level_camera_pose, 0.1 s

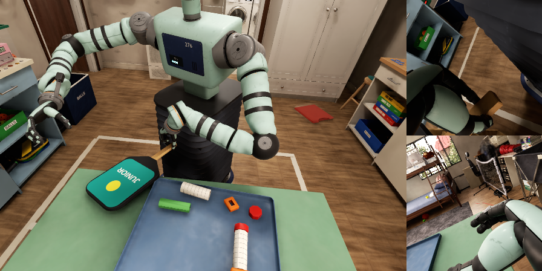R -396 376 469, 75 34 -57, -61 0 -80, 61, tips 13 2 105, 18 76 106, 3 76 105. L -109 576 655, 11 99 -9, 79 -14 -60, 8, tips 13 -23 104, 13 -50 105, 5 -37 60. Base. Camera 599, 3 62 79, 100 -5 0
R401594367575534443439500420061t500500500i500500500m500500500 L473644414511599491579486440008t500500500i500500500m500500500 B500500500

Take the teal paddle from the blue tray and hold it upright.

L473643414511599492579486440000t501483495i503516494m500500498
